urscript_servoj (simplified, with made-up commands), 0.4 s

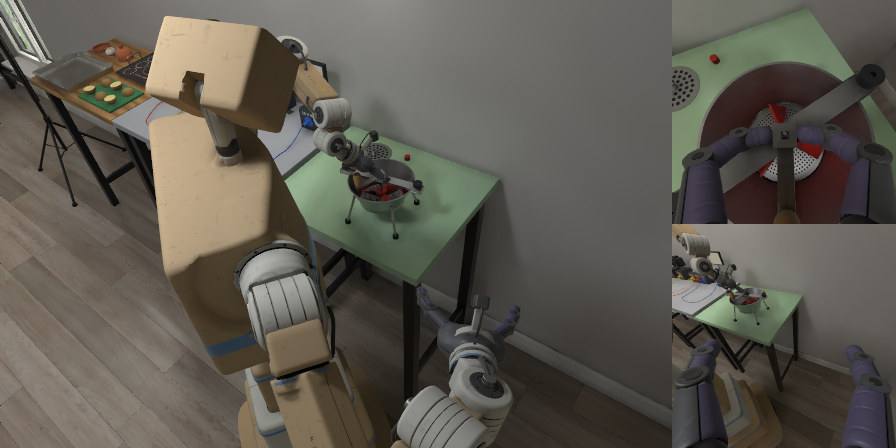R joints -4 57 54 133 -84 34 172, 301 -302 387, 44 80 -41, 84 -53 -12, 126, tips 0 -74 146, 0 74 147. L joints 90 51 -116 130 -64 -56 -98, 408 326 151, 63 11 -77, 17 -98 0, 21, tips 0 20 129, 0 -18 131. Torso joints 617. Base. Camera 16 -693 1046, 16 69 -70, 94 -32 -10
right: servoj([-0.0682, 0.9953, 0.9394, 2.3204, -1.4710, 0.5978, 3.0103])
right: rq_move(0)
right: set_thumb([0.000, -0.074, 0.146])
right: set_index([0.000, 0.074, 0.147])
left: servoj([1.5627, 0.8923, -2.0246, 2.2626, -1.1106, -0.9819, -1.7087])
left: rq_move(212)
left: set_thumb([0.000, 0.020, 0.129])
left: set_index([0.000, -0.018, 0.131])
set_torso([0.617])
set_base([0.000, 0.000, 0.0000])

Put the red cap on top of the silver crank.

right: servoj([-0.0686, 0.9948, 0.9412, 2.3214, -1.4717, 0.5987, 3.0108])
left: servoj([1.5627, 0.8922, -2.0249, 2.2632, -1.1110, -0.9828, -1.7079])
left: rq_move(170)
left: set_thumb([0.000, 0.030, 0.131])
left: set_index([0.000, -0.030, 0.130])
